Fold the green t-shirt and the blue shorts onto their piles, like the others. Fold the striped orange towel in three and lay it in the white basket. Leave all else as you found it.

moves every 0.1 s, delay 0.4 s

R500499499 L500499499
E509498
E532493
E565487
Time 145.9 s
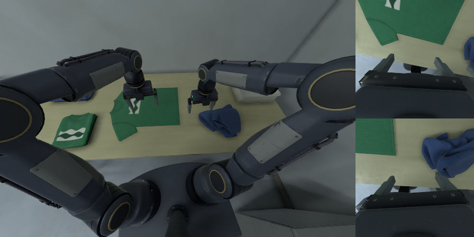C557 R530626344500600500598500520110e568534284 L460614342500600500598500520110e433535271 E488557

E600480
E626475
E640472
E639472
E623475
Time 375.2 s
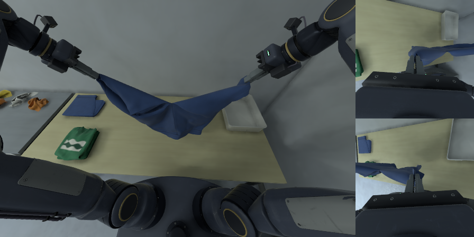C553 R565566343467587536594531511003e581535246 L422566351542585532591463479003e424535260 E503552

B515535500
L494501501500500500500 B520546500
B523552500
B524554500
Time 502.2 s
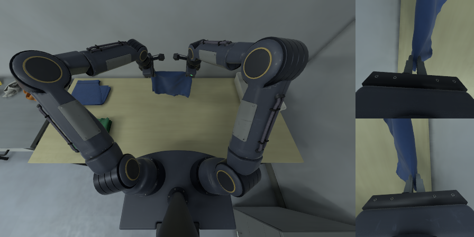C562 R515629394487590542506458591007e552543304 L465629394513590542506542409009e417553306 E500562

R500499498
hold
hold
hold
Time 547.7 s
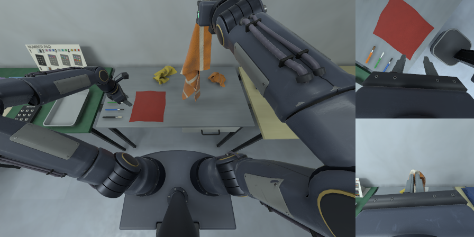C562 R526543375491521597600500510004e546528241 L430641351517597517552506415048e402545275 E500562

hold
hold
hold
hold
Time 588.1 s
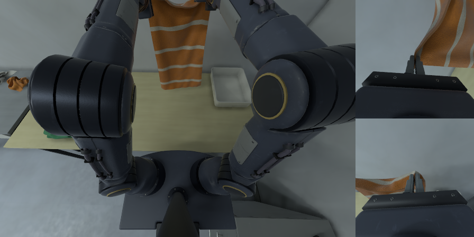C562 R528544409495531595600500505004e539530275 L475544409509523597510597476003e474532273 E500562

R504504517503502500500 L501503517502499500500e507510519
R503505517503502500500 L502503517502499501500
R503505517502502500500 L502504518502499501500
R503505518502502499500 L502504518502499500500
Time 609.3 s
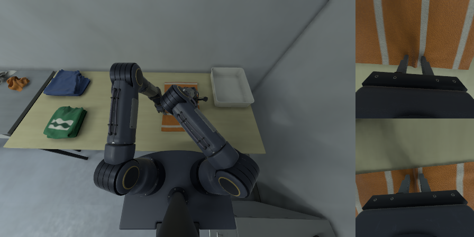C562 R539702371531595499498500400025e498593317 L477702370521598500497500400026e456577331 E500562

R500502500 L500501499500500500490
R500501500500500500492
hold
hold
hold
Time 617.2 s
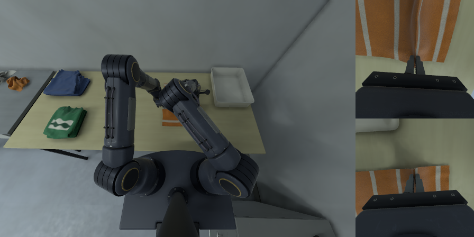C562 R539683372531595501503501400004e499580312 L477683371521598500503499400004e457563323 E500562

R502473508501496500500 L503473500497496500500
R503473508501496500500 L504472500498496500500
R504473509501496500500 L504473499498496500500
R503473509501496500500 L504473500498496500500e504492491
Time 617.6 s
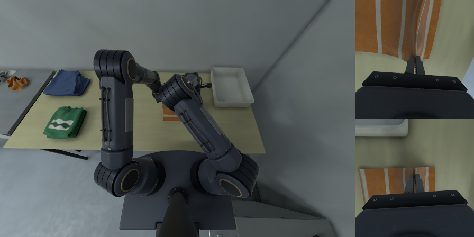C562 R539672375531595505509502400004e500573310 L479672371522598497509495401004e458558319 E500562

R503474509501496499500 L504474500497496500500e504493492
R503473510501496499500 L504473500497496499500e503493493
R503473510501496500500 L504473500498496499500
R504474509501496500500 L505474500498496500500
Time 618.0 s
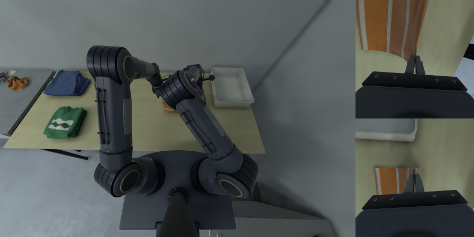C562 R541661379531595508515503401004e503568308 L480660371522597495514492401004e458553314 E500562

R504474509501496500500 L506474499497496500500
R504473510501496500500 L506474499497496499500
R503475510502494500500 L506475499497494499500
R503476510503492500500 L507476498496492498500
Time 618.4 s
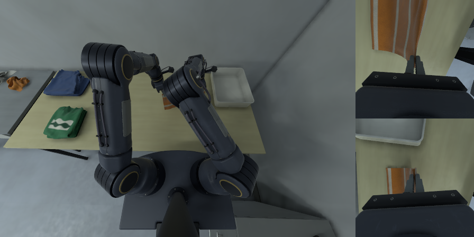C562 R542650384531595511520504402004e506564307 L482649372523597493520489403004e459549310 E500562

R503477509503491501500 L509477496495491497500
R503476510503490501500 L509476495496490497500
R503476510503490501500 L510476494496490498500
R503475511503490500500 L512475493496490498500
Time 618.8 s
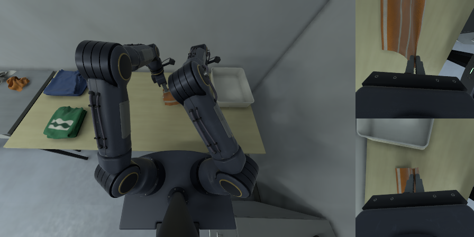C562 R543639388530594515528507404004e509560306 L484639372525596491528484405004e459547307 E500562

R503475511503490501500 L513475492495490497500
R503477510503491501500 L512477492496491497500
R503486506 L508486494497495498500
R501494502501498500500
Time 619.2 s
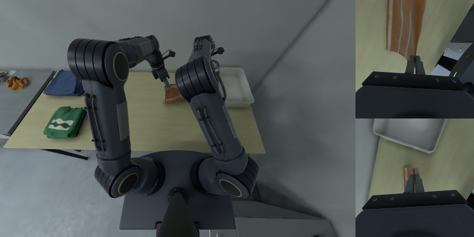C562 R544629393526594523541511410004e514554304 L488629370530595489540477411004e459544304 E500562

L500500499
hold
hold
hold
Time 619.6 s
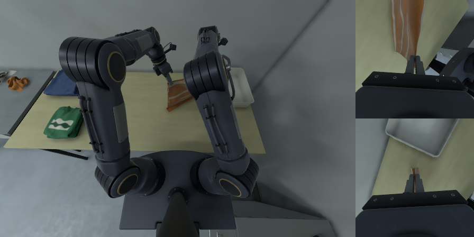C562 R545623396523593527548514413004e518552304 L492623368533593488546472416004e458542302 E500562

hold
R500499498
L500499499500499500500
hold
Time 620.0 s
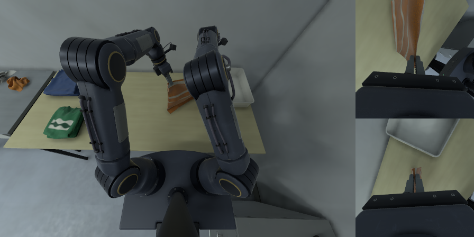C562 R545623396523593527548514414004e518552304 L492623368533593488546472416004e458542302 E500562

hold
hold
R502490504501496500500 L506490495499496499500
R503481508503492500500 L512481492497492498500e505495492
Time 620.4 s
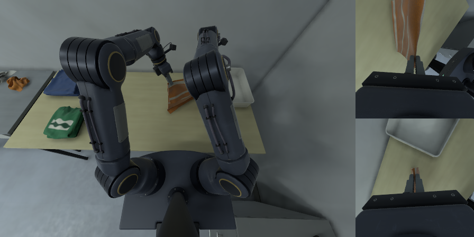C562 R545623396523593527548514413004e518552304 L492623368533593488547472416004e458542302 E500562

R504477509503490501500 L515477490496491498500
R503478510503490501500 L517478489495491498500
R503480510503491501500e511497502 L516480490496490498500
R503481509504490501500e510497501 L516481491496490497500
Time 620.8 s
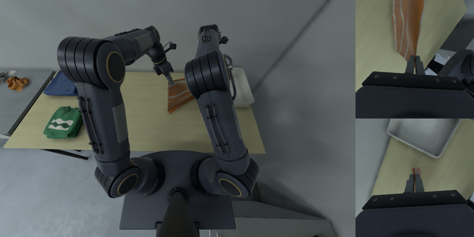C563 R546620397521593530553515416004e520551303 L494620366535593488551470419004e459541300 E500562

R503482508504490501500e512496501 L516482491496490497500
R503483507503490501500 L517483491496491497500
R504485507503491501500 L518486491496491497500
R504487506503491501500 L517488492496490497500
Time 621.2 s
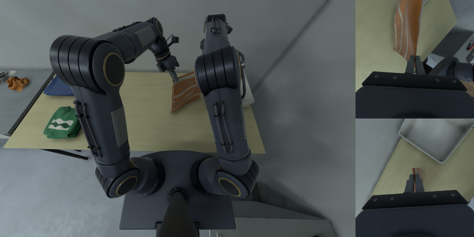C562 R547612402515592537564519425004e525548303 L501611363540591488560464429004e460538295 E500562

R502489505503490501500 L517489493497490496500
R502490504502490501500 L516490494498490496500
R502490504502490502500 L517491494498490496500
R503490504502491502500 L518491494498490496500
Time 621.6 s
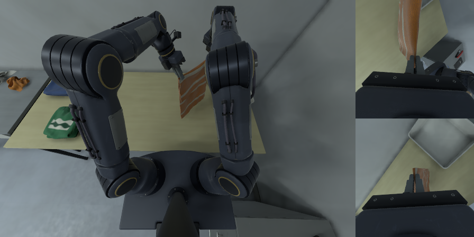C562 R548605405509590542573523435004e530546303 L508605360545588488568457440004e460537292 E500562

R503491503502491502500 L519491494499491496500
R502491503502490502500 L519491494499490496500
R502490503502490502500 L519491495499490496500
R502491503502490502500 L520491495498490496500
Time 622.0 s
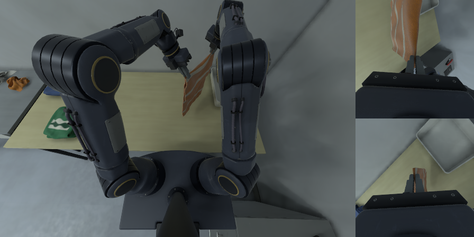C562 R549602408501589545580526447004e536544304 L515601358551585493573452452004e461535289 E500562

R502492503502490502500 L521492495498490496500
R503492503502490501500 L522492495499490495500
R502492502502491501500 L522492495499490495500e508498491
R502493502502491502500 L522493494498490496500
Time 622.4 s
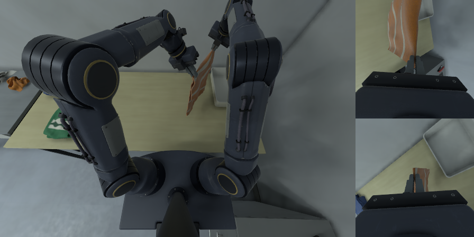C562 R550598409492588547586530459004e542544304 L523598356557582499576447463004e461533285 E500562

R502494502502490502500 L523494495498490496500
R503495501502490502500 L523495495499490496500
R502495501502491502500 L523495495499490496500
R502495500502491502500 L523495495499491496500
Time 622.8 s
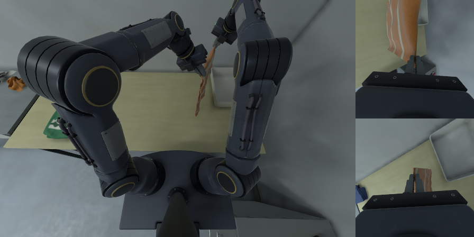C562 R552595411484587547590532472004e547545306 L533595354561579505577442476004e464532281 E500562

R502495500502490502500 L524496496498491496500
R502496501502490502500 L524496496498490496500
R502498500501492501500 L520497496499491496500
R501499499501495501500 L514498496500494497500
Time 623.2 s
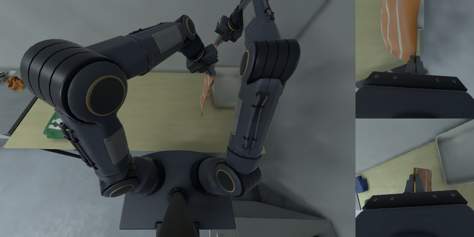C562 R553594412475585546592536485004e552546307 L543593352564576513577437487004e467532278 E500562

R499499499501497500500 L506499497
R499499499
L499499499
hold
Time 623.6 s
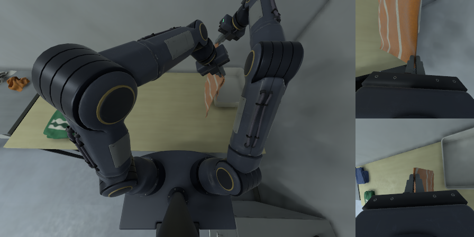C562 R554593412468583545593538497004e556548309 L551593351566573519575433497004e471532276 E500562

hold
hold
hold
R498498498 L498499499
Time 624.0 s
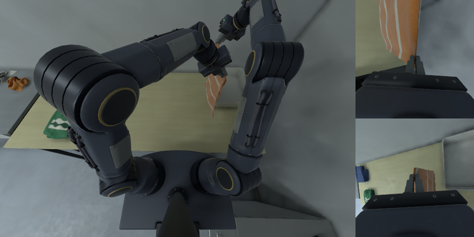C562 R554593413468583545593537498004e556548309 L552593351566573519574433498004e472532275 E500562

hold
hold
R499499499
hold
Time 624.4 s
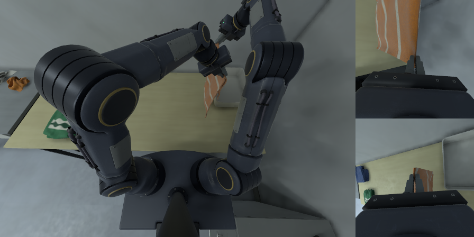C562 R554593412468583545593537498004e556548309 L552593351566573519574433498004e472532275 E500562

hold
hold
hold
hold
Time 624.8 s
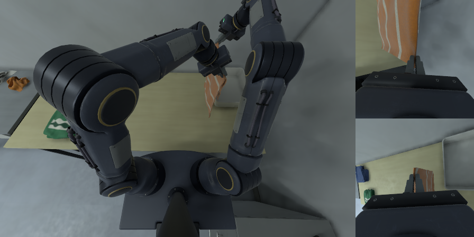C562 R553593412468583545593537498004e556548309 L552593351566573519574433498004e471532275 E500562

hold
hold
hold
hold
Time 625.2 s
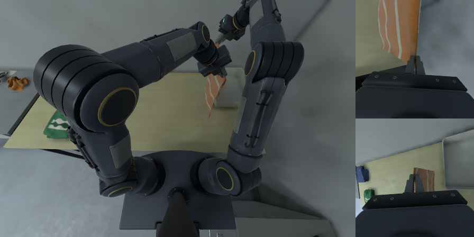C562 R553593412468583545593537498004e556548309 L552593351566573519574433498004e471532275 E500562

hold
hold
hold
hold
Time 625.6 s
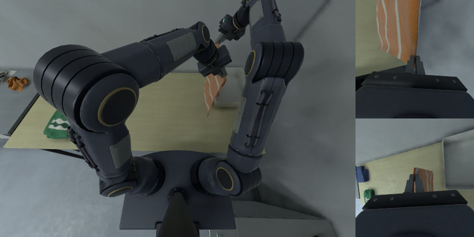C562 R553593412468583545593537498004e556548309 L552593351566573519574433498004e471532275 E500562

hold
hold
hold
hold
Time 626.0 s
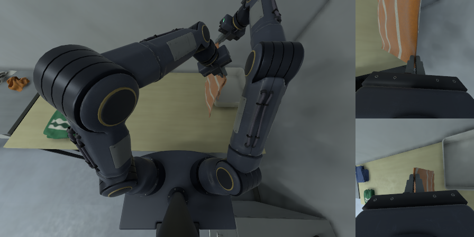C562 R553593412468583545593537498004e556548309 L552593351566573519574433498004e471532275 E500562

hold
hold
hold
hold
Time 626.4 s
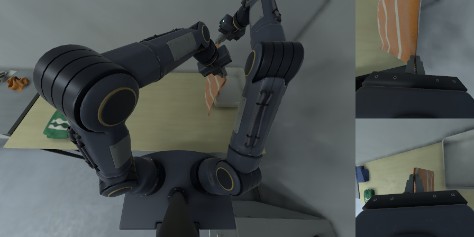C562 R553593412468583545593537498004e556548309 L552593351566573519574433498004e471532275 E500562

hold
hold
hold
hold
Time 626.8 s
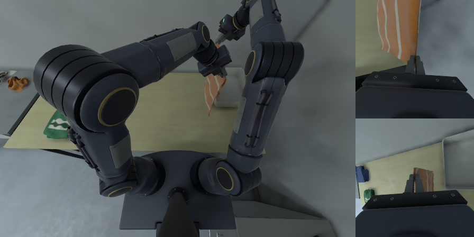C562 R553593412468583545593537498004e556548309 L552593351566573519574433498004e471532275 E500562

hold
hold
hold
hold
hold
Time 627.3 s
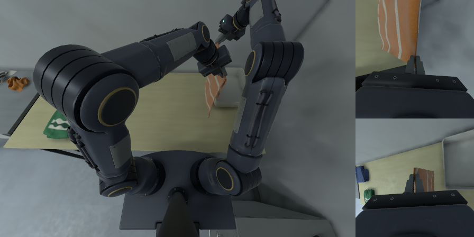C562 R553593412468583545593537498004e556548309 L552593351566573519574433498004e471532275 E500562

B502500500
B510499499
B523497498
B537495497
B548494496
L500500501499500500500 B556493495
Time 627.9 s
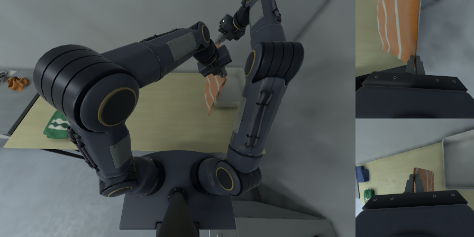C562 R553593413468583545593537498004e556548311 L552592351566573519574433498004e472532277 E500562

B559492495
B556493495
B549494495
B540495496
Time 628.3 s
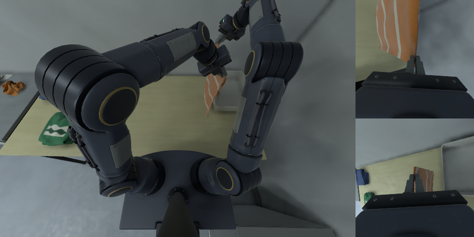C562 R554593413468583545593537498004e557548314 L552593352566573519574433498004e472532280 E500562

L498498496 B528496498
B513498499
B503493500
B500481500
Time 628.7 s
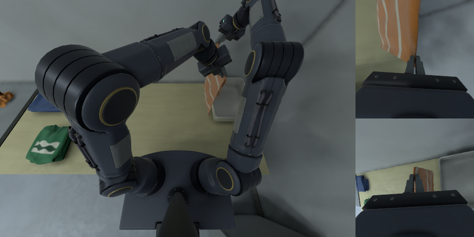C563 R553593412467584544593537498004e556548310 L552593351566573519575433498004e472532276 E500562

B501465500
B502452500
B503443501
B502441501
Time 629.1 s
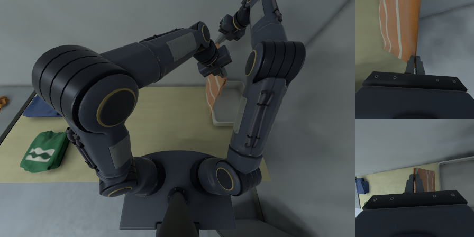C562 R554592412468583545593537498004e559547309 L552592351566573519574433498004e474532275 E500562

B502442501
B502448500
B502456500
B501470500
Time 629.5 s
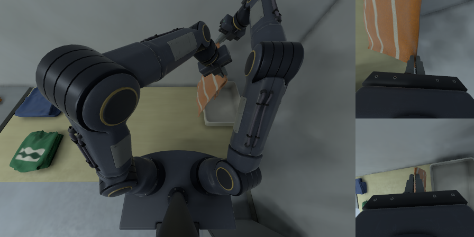C562 R554593413468583545593537497004e559548309 L552593351566573519575433498004e475532275 E500562

B500484500
hold
hold
hold
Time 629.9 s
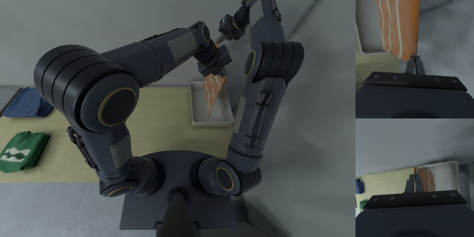C562 R553593412467583545593538498004e556548309 L551593351566573519575434498004e471532275 E500562

hold
hold
hold
hold
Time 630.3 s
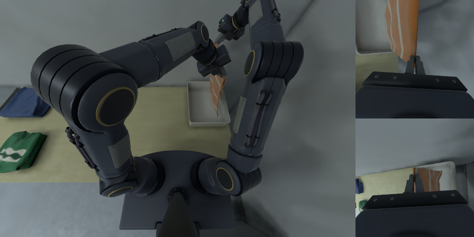C562 R553592412468583545593537498004e556548309 L552592351566573519574433498004e472532276 E500562

hold
hold
hold
hold
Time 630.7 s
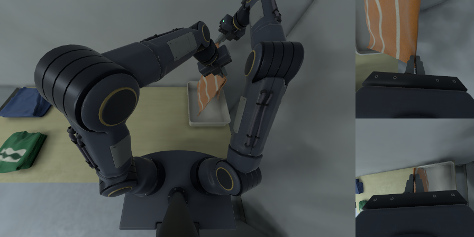C562 R554593412468583545593537498004e556548309 L552593351566573519574433498004e472532276 E500562

hold
hold
hold
hold
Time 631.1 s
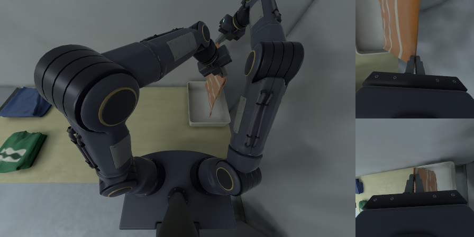C562 R553593412468583545593537498004e556548309 L552593351566573519574433498004e472532276 E500562

hold
hold
hold
hold
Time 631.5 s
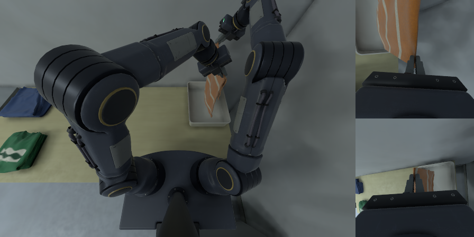C562 R553593412468583545593537498004e556548309 L552593351566573519574433498004e472532276 E500562

hold
hold
hold
hold
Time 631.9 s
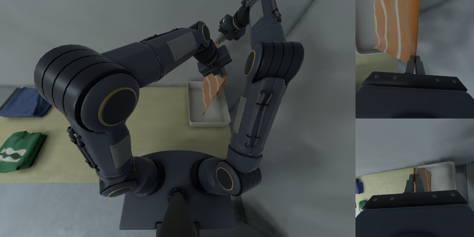C562 R553593412468583545593537498004e556548309 L552593351566573519574433498004e472532276 E500562

hold
hold
hold
hold
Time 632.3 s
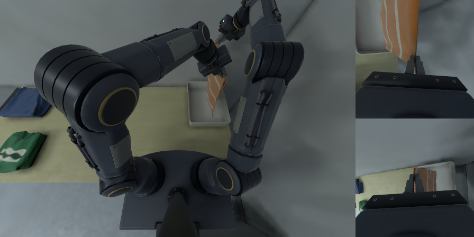C562 R553593412468583545593537498004e556548309 L552593351566573519574433498004e472532276 E500562

hold
hold
hold
hold
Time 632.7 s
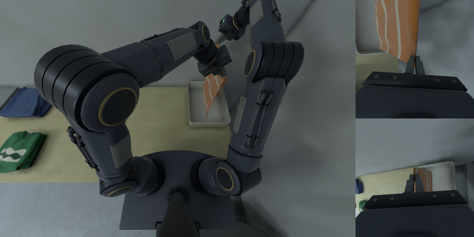C562 R553593412468583545593537498004e556548309 L552593351566573519574433498004e472532276 E500562

hold
hold
hold
hold
